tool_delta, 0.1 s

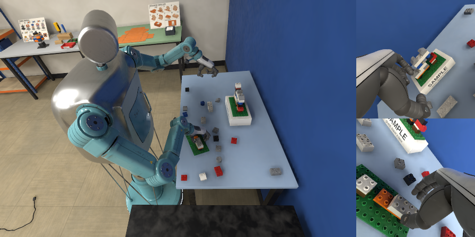R 28 856 670, 1 100 1, 96 -1 27, 47, tips 15 16 124, 21 78 125, 4 78 125. L 107 635 969, -1 100 0, -98 -1 20, 31, tips 16 -15 107, 16 -79 108, 6 -44 74. Base. Camera 926, -8 70 71, 99 11 0

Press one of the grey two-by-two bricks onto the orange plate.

R488522479501500512501t500500500i500500500m500500500 L500500501500500500499t500500500i500500500m500500500 B500500500
